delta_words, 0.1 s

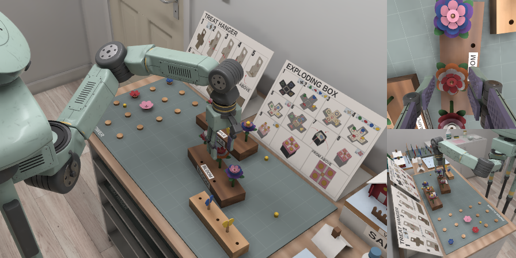R 88 834 898, 0 100 0, -91 0 -42, 46. Base. Camera 955, 1 65 76, 100 -1 0

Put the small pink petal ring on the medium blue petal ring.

R right 0 B500500500
